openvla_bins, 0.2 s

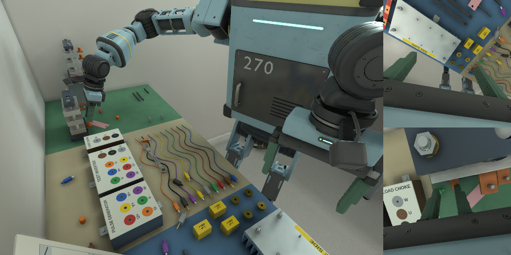R -418 -44 806, -33 87 38, -51 -50 70, 27. L 187 96 336, -4 82 56, -77 -38 50, 110. Base. Camera 529, 4 -82 -56

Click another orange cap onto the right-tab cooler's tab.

153 135 105 130 130 125 63 128 128 128 128 128 128 255 128 128 128
